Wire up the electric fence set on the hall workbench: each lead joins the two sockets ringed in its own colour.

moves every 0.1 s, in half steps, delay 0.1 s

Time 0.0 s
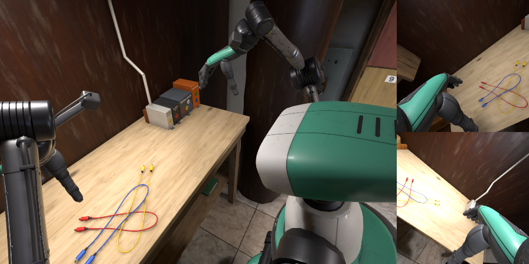C537 R511570396499600500414499551096t515488623i521606624m504606625r487607622l472604602e590573419 L424579314500600500586500448096t515512623i521394624m504394625r487393622l472396602e470583240

hold
B500500497
B500499489
B500497479
B499496468
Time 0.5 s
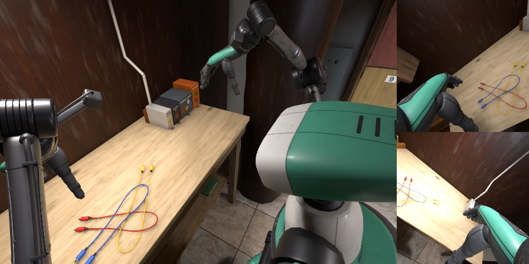C537 R513570397499600500415499553096t515488623i521606624m504606625r487607622l472604602e591573419 L424579317500600500584500446096t515512623i521394624m504394625r487393622l472396602e469583242

B499495458
B499494449
B499493442
B499492435
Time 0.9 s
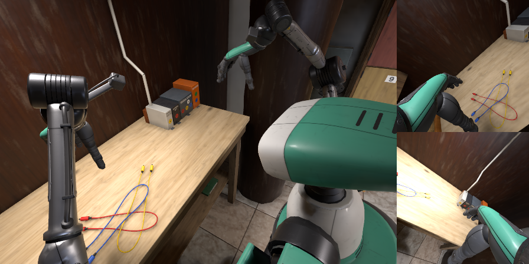C537 R531570409499600500425499566096t515488623i521606624m504606625r487607622l472604602e613573417 L430579344500600500575500434096t515512623i521394624m504394625r487393622l472396602e463583263

B499491429
L503498500 B499491425
L503498500 B499491422
B498490421
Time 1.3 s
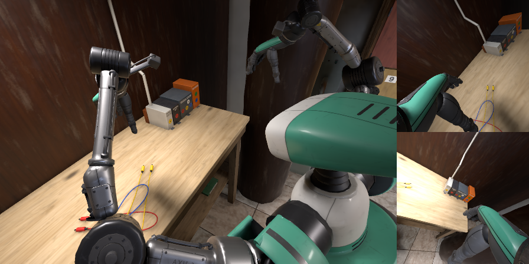C537 R559570419499600500441499581096t515488623i521606624m504606625r487607622l472604602e640573409 L446579379500600500558500419096t515512623i521394624m504394625r487393622l472396602e459583292

R500498497 B498490422
B499491424
B499492427
B499492431
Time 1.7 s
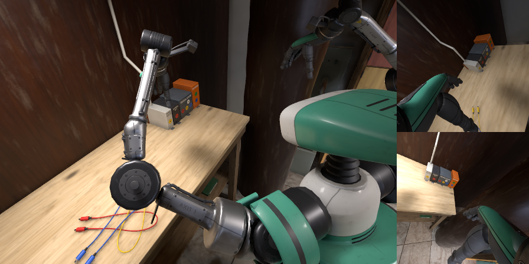C537 R589570423499600500462499592096t515488623i521606624m504606625r487607622l472604602e666573395 L471579410500600500538500407096t515512623i521394624m504394625r487393622l472396602e463583323

B499492438
B499493445
B499494454
B499496463
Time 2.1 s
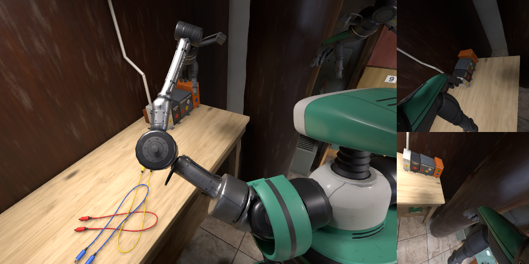C537 R610570422499600500477499597096t515488623i521606624m504606625r487607622l472604602e680573383 L491579427500600500523500403096t515512623i521394624m504394625r487393622l472396602e469583340

B500497473
B500498483
hold
hold
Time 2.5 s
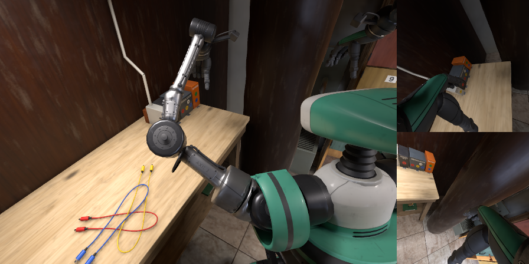C537 R619570420499600500484499599096t515488623i521606624m504606625r487607622l472604602e688573375 L501579434500600500516500401096t515512623i521394624m504394625r487393622l472396602e474583350

hold
hold
hold
hold
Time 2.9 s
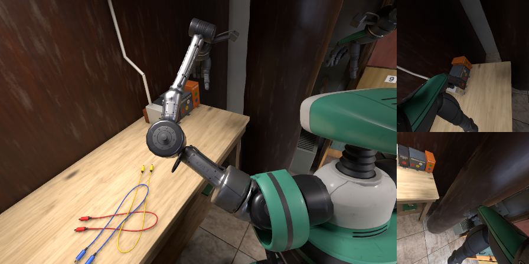C537 R619570420499600500484499599096t515488623i521606624m504606625r487607622l472604602e688573375 L500579434500600500516500401096t515512623i521394624m504394625r487393622l472396602e474583350

Lm500502500
Li498500500m500519499r500511501l500502501
Li496500500m500544485r500542494l502524507
Li495500500m502554462r502563467l506554496
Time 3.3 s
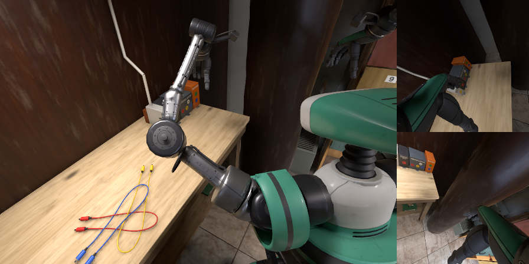C537 R619570420499600500484499599096t515488623i521606624m504606625r487607622l472604602e688573375 L500579434500600500516500401091t515512623i519394624m504418622r487411622l472403606e474583350

Lm502540457r503549448l507560468
Li498500500m502516470r502522458l505537455
Ll501510466
Lm500501494l500500486
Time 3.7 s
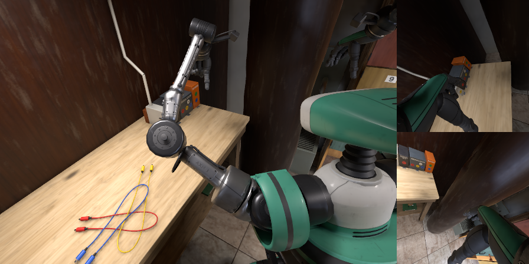C537 R619570420499600500484499599096t515488623i521606624m504606625r487607622l472604602e688573375 L500579434500600500516500401072t515512623i515395624m506456579r490461571l479462566e474583350

Li500501500m500500496r500499495l500499494
L492510496500498500500t500494501i500506501m500500497
L480526488500496500500t500489501i500511501
L461548478502488496500t500488501i500514498
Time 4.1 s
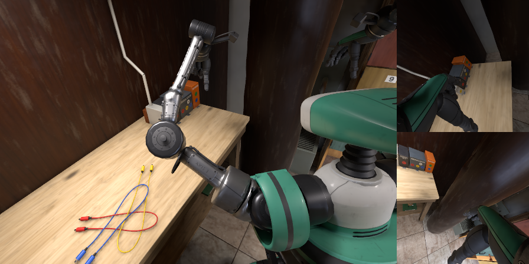C537 R619570420499600500484499599096t515488623i521606624m504606625r487607622l472604602e688573375 L498582433500600500517500402062t515506624i515402625m506456575r490460567l478461560e472585349

L445564471502476490500t500489499i500514492
L435574465503464487500t500489493i500514484
L432578465504454486500t500487485i501511486
L435576465507450486500t500490484i501510491
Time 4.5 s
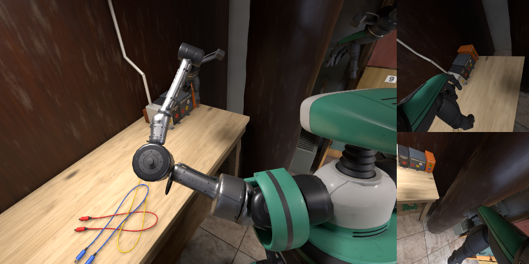C537 R619570420499600500484499599096t515488623i521606624m504606625r487607622l472604602e688573375 L487595427507600503537500407039t516492620i516420613m506456575r490460566l478461560e465593340

L439572467507450486500t500492489i501510497
L442568467507448486500t501489495i500505499
L442566467508448488500t501492499i500502500
L443568469510450490500t500495499i501507498m500500498r500500498l501500499
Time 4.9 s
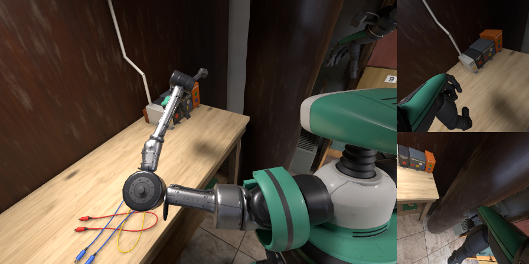C537 R619570420499600500484499599096t515488623i521606624m504606625r487607622l472604602e688573375 L472613419514598515573500432019t516477607i517430607m506456575r490460566l478461560e459606323

L443568469511450491500t500502500i500502500m500500499r500500499
L443570469512448493500t501500500
L443572469515448493500t500498499i500502500
L442576467515450496500t501488496i502511495m500500498r500500498l500500498
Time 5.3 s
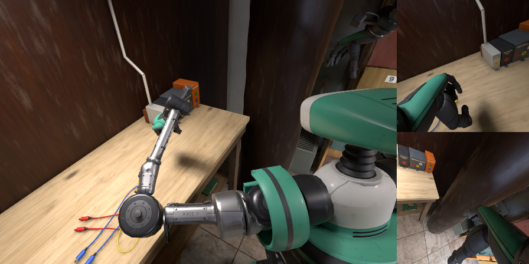C537 R619570420499600500484499599096t515488623i521606624m504606625r487607622l472604602e688573375 L461626414512595528592500460018t517477606i517432607m506456573r490460565l479461559e459612314

L439582467515450496500t500498500i500499500m500500501r500500501l500500501
Re500500500 L439588467513454497500r500500501l500500501e507526458
L441590469510462500500
L446590472508474501500
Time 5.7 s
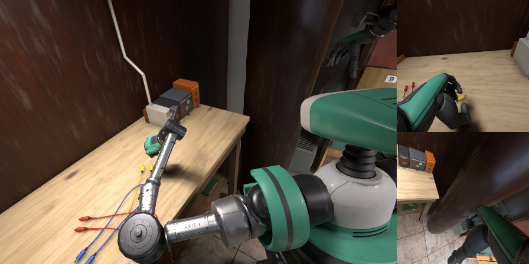C537 R619570420499600500484499599096t515488623i521606624m504606625r487607622l472604602e688573375 L446647406501591542600500498014t517473606i517432607m506456574r490460566l479461559e460618302

L453590474504486502500i500500501
L465574480
L479554487
L489532493500500500500
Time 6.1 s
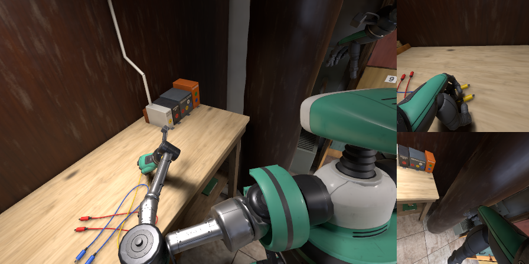C537 R619570420499600501484499599096t515488623i521606624m504606625r487607622l472604602e688573375 L438663402498590544600500504015t517474606i517432608m506456574r490460566l479461559e462619296

hold
hold
hold
hold
hold
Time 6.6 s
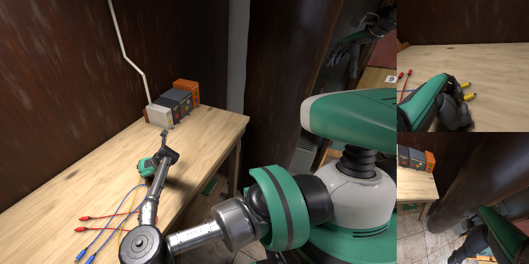C537 R619570420499600500484499599096t515488623i521606624m504606625r487607622l472604602e688573375 L438665402498590544600500504015t517474606i517432608m506456574r490460566l479461559e462619296

hold
L500498500
hold
L500498500
hold
L500500503
L497506513
L492512519
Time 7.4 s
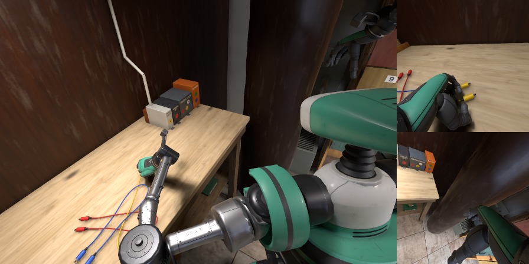C537 R619570420499600501484499599096t515488623i521606624m504606625r487607622l472604602e688573375 L437665403498590544600500504015t517474606i517432608m506456574r490460566l479461559e462619297

L494520515
L498524507
L496520501
L493516498
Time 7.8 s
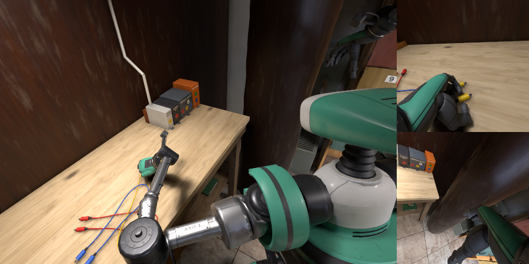C537 R619570420499600501484499599096t515488623i521606624m504606625r487607622l472604602e688573375 L436669405498590544600500504014t517474606i518433608m506456574r490460566l479461559e461618300

L492516499
L492514499
hold
Li499498501
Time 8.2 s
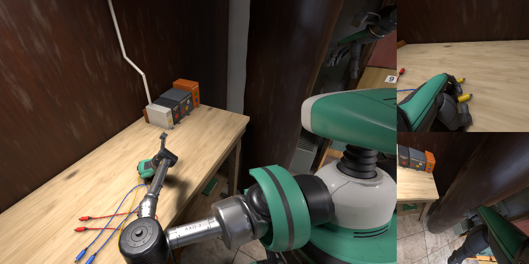C537 R620570420499600501484499599096t515488623i521606624m504606625r487607622l472604602e688573375 L436671405498590544600500504014t518474606i518433607m506456574r490460566l479461559e461618300

Lt499500501
hold
Li499497501
L496510498
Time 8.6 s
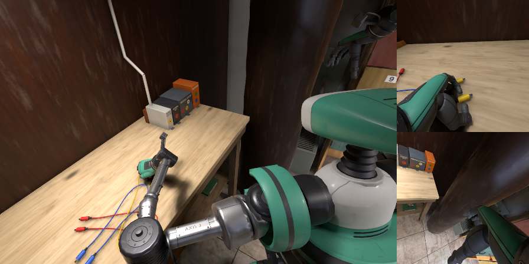C537 R619570420499600501484499599096t515488623i521606624m504606625r487607622l472604602e688573375 L436671405498590544600500504014t518474606i517433607m506456574r490460566l479461559e461618300

L496504498i499497501
L496502498t499496501i500503501
L497502500
Lt500495500i501505500
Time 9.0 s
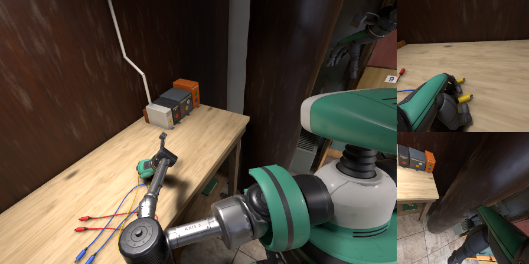C537 R619570420499600500484499599096t515488623i521606624m504606625r487607622l472604602e688573375 L435670405498590544600500504011t518472607i517434608m506456574r490460566l479461559e461618300

Li501505500
Li501505500
Li500505500
Lt499498500i500505500
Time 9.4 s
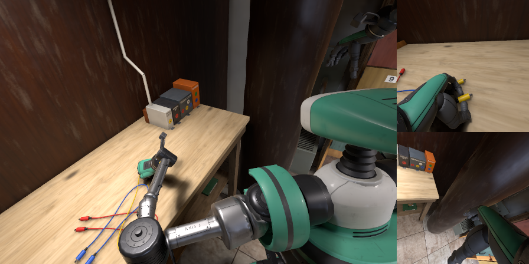C537 R619570420499600501484499599096t515488623i521606624m504606625r487607622l472604602e688573375 L435670405498590544600500504005t518469606i518440608m506456574r490460566l479461559e461618300

Lt499497500i500505500
Lt500498500i500501500
Lt500495497i501505497m500500499r500500499l500500499
Lt501488494i502511493m500500497r500500497l500500498
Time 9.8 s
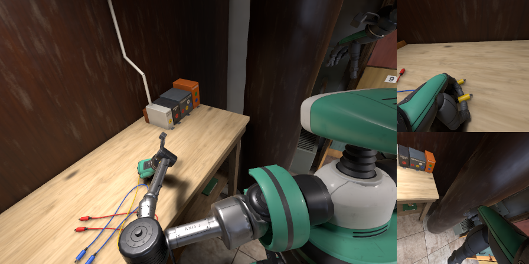C537 R619570420499600501484499599096t515488623i521606624m504606625r487607622l472604602e688573375 L435670405498590544600500504003t518467606i518442608m506456574r490460566l479461559e461618300

Lt502483490i504516489l501500497
Lt502484491m500500497r500500497
Lt502484492i503516491m500500497r500500497l501499497
Lt501489495i502512494m500500497r500500497
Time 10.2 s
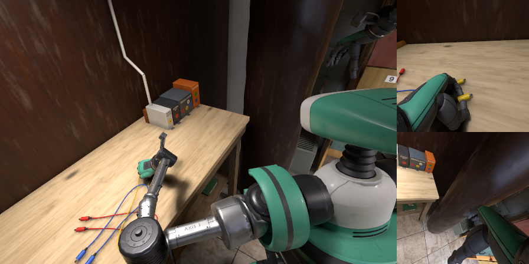C537 R619570420499600501484499599096t515488623i521606624m504606625r487607622l472604602e688573375 L435671405498590544600500504001t518466605i519443607m506456570r490460562l479461556e461618300

Lt501492497i502509496m500500497r500500497l500500498
L500500500t501490495i500511494m500500497r500499497l500500498
Lt502488494i498512493m500500497l500500498
Lt503486493i500514492m500500497r500499498l500499498
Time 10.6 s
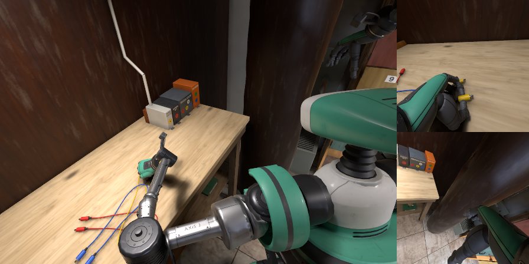C537 R619570420499600500484499599096t515488623i521606624m504606625r487607622l472604602e688573375 L435671405498590544600500504001t517466606i521443607m506456566r490459558l479460553e461618300

Lt503485491i501515490m500500497r500499498
L500494500t503483490i504516490m500499498l500499499
L500476500t502486492i503514492m500499498r499499499l500499499
L500448497t502491495i502510495r499499499l500499499e504506492
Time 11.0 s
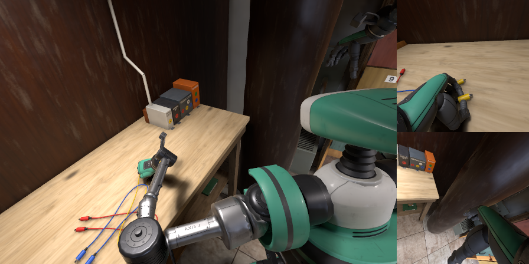C537 R619570420499600500484499599096t515488623i521606624m504606625r487607622l472604602e688573375 L435669405498590544600500504001t518466606i519443607m506455563r490458557l478459551e461618300

L499418493t501493497i501508497m500499499e504508489
L501404489r500499499e502506490
L502414483t501491496i502510495
L500440482t501489494i502512493
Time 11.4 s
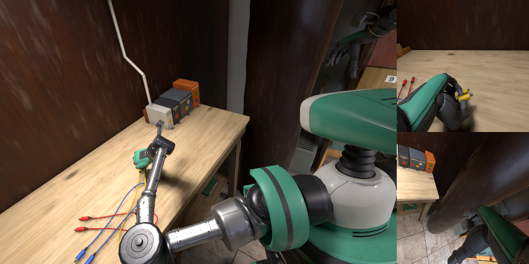C537 R619570420499600501484499599096t515488623i521606624m504606625r487607622l472604602e687573375 L435652403498590544600500504002t518466606i518443608m506454562r490458556l478458551e462619298

L500472490r500499500
L500492497t501493496i502508495
hold
hold
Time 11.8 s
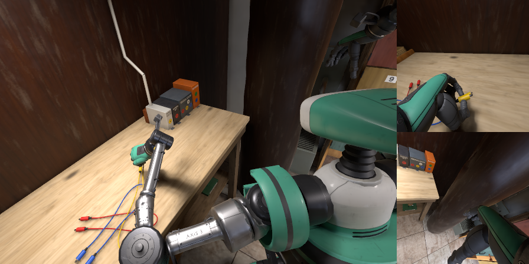C537 R619570420499600500484499599096t515488623i521606624m504606625r487607622l472604602e687573375 L435647401498590544600500504002t518466606i519443608m506454562r490457556l478458551e462620296

hold
hold
L500502500
hold
hold
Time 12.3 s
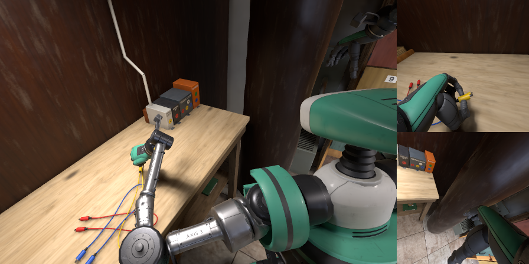C537 R619570420499600500484499599096t515488623i521606624m504606625r487607622l472604602e687573375 L435647401498590544600500504002t518466606i519443608m506454562r490457556l478458551e462620296

hold
B501499500
B505495500
B512489500
B519483499
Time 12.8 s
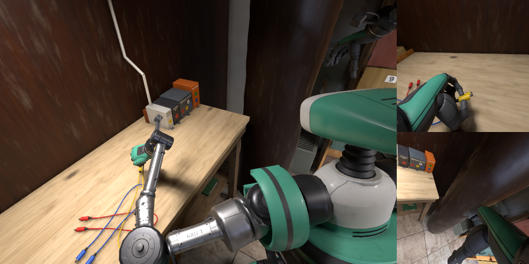C537 R619569421500600501484499599096t515488623i521606624m504606625r487607622l472604602e689573378 L436647402498590544600500504002t518466606i519443608m506454562r490457556l478458551e464620299

B525477499
B530473499
B535469499
B537467499
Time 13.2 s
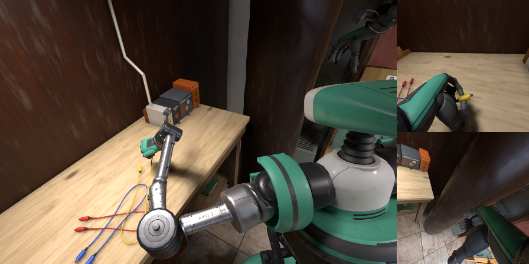C537 R629570435499600501484499599096t515488623i521606624m504606625r487607622l472604602e699573392 L445647416498590544600500504002t518466606i519443608m506454562r490457556l478458551e473620314

B538465499
L501500502 B539465499
B538465499
B535468499
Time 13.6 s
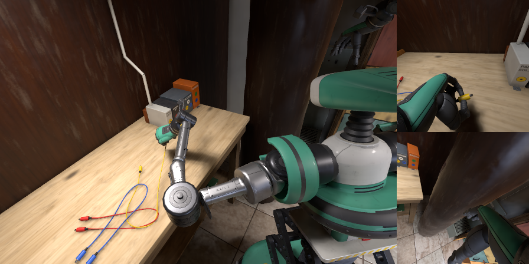C537 R642570454499600501484499599096t515488623i521606624m504606625r487607622l472604602e711573411 L458647436498590544600500503002t518466606i519443608m506454562r490457556l478458551e485620334

B531471499
B527476500
B522481500
B515487500
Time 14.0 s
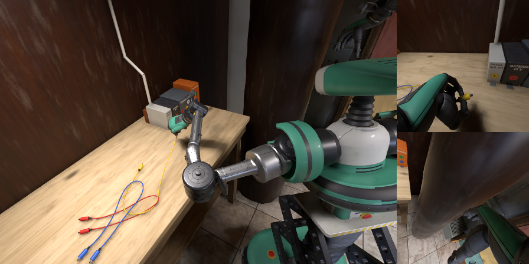C537 R652570469499600500484500599096t515488623i521606624m504606625r487607622l472604602e720573424 L468647451498590544600500503002t518466606i519443608m506454562r490457556l478458551e494620347

B508493499
hold
hold
hold
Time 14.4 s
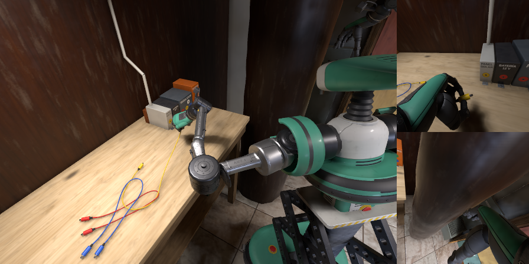C537 R654570472499600500484500599096t515488623i521606624m504606625r487607622l472604602e722573426 L470647455498590544600500503002t518466606i519443608m506454562r490457556l478458551e496619350

hold
hold
hold
hold
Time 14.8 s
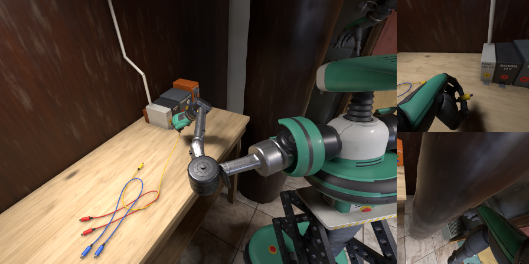C537 R654570472499600500484499599096t515488623i521606624m504606625r487607622l472604602e722573426 L470647455498590544600500503002t518466606i519443608m506454562r490457556l478458551e496620350

hold
L502500509501492494500
L507500518501482486500
L509500521503470479500
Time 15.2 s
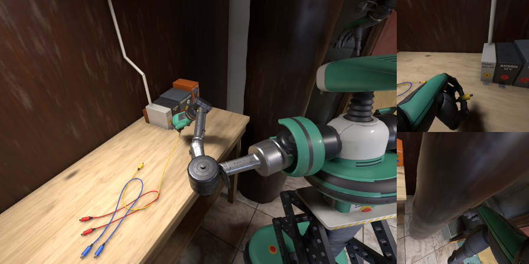C537 R654570472499600501484499599096t515488623i521606624m504606625r487607622l472604602e722573426 L470647456500590544600497507002t518466606i519443608m506454562r490457556l478458551e495618353

L510502518504460473500
L510504518507456468500
L508506516510454468500
L507508518514454470500
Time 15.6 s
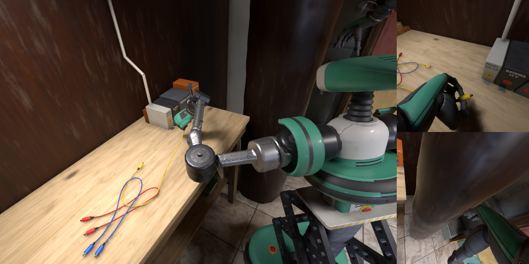C537 R654570472499600501484499599096t515488623i521606624m504606625r487607622l472604602e722573426 L472648460505587549590475535002t518466606i519443608m506454562r490457556l478458551e493615363

L504510520517454470500
L498514523518454472500t502493497
L496518527521454475500
L490524532522456477500
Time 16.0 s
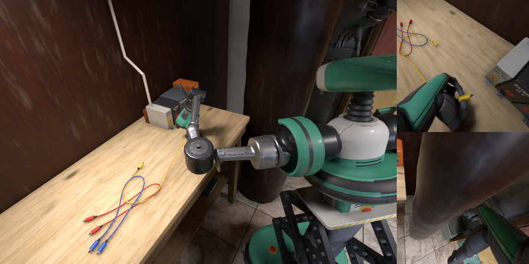C537 R654570472499600501484499599096t515488623i521606624m504606625r487607622l472604602e722573426 L473651466503579562565452558002t519466606i519443608m506454562r490457556l478458551e492614368

L484528534522460479500
L481532531515472487500t500490495i501510494
L482532525509486495500t500488494i502512493m500500501
L487518513t500489495i502511494
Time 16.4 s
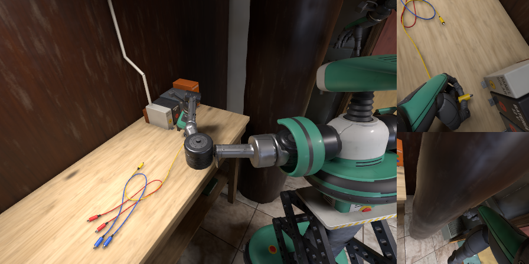C537 R654570472499600501484499599096t515488623i521606624m504606625r487607622l472604602e722573426 L469657473496570572543437564002t518466606i518443608m506454562r490457556l478458551e492614373

Lt501491496i502509495
L502498499
hold
hold
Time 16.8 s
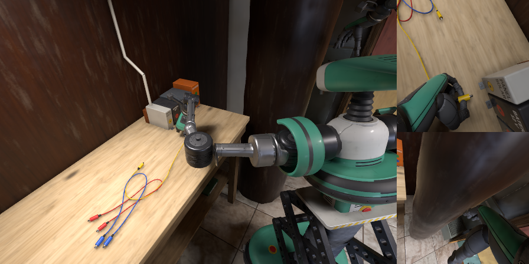C537 R654570472499600501484499599096t515488623i521606624m504606625r487607622l472604602e722573426 L468658474495569572542436564002t517466606i519443608m506454563r490457556l478458551e492614373

hold
hold
L488500507497496497500
L473504514496494493500
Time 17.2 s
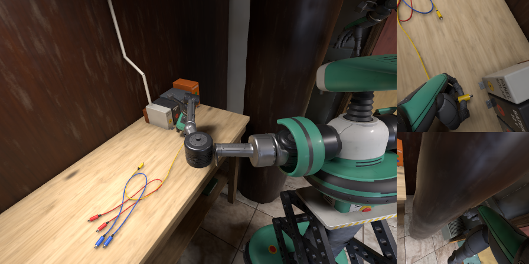C537 R654570472499600500484499599096t515488623i521606624m504606625r487607622l472604602e722573426 L468659474495569572542436564002t517466606i519443608m506454563r490457556l478458551e492614374

L464504522494492489500
L461502525491490486500
L468500521e506484545
L477500513
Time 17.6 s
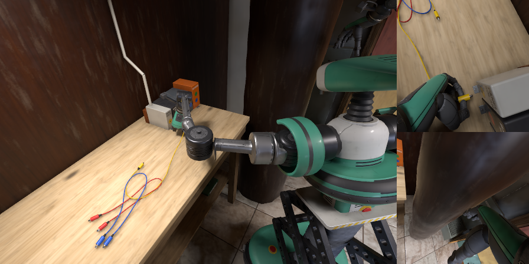C537 R654570472499600501484499599096t515488623i521606624m504606625r487607622l472604602e722573426 L460660479497573568532436570002t517466606i519443608m506454563r490457556l478458551e493611384

L489496506
L497498500500498500500
hold
hold
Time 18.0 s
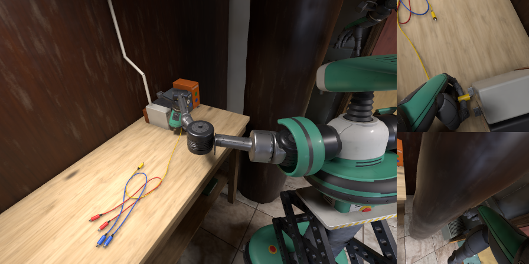C537 R654570472499600501484499599096t515488623i521606624m504606625r487607622l472604602e722573426 L458659480497573568531436570002t517466606i519443608m506454563r490457556l478458551e494611385

L498502504
L492502506
L491500508
L491500505
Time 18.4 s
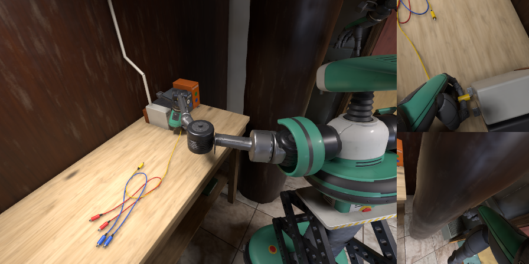C537 R654570472499600501484499599096t515488623i521606624m504606625r487607622l472604602e722573426 L457660481497573568531436570002t517466606i519443608m506454563r490457556l478458551e494611387

L491498505
L489498509501502502500t502489495i502511494
Lt502488494i502513493
L495502507500500500500t503486493i502514492
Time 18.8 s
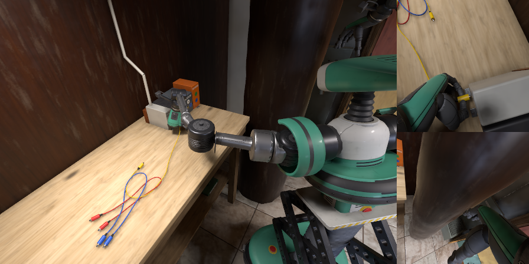C537 R654570472499600501484499599096t515488623i521606624m504606625r487607622l472604602e722573426 L456660482497573568532436570002t516466606i521443608m506454563r490457556l478458551e494611388

L497498505t503484491i501516490
Lt504483490i503517489
Lt504482490i504518489
hold
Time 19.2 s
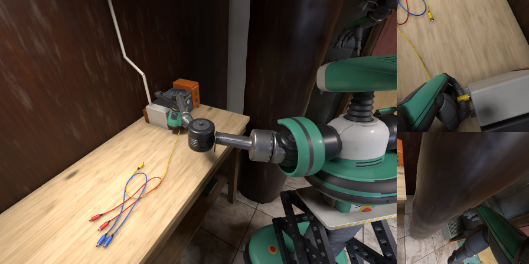C537 R654570472499600501484499599096t515488623i521606624m504606625r487607622l472604602e722573426 L456660482497573568532436570001t516465606i518443608m506454563r490457556l478458551e494610388

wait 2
L494498505
L491498508
L488498510
L487498513
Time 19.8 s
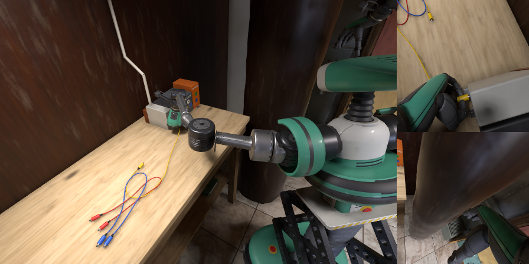C537 R654570472499600501484499599096t515488623i521606624m504606625r487607622l472604602e722573426 L455660482497573568532436570001t515465606i518443608m506454563r490457556l478458551e494610389

L486498514
L489498515
hold
hold
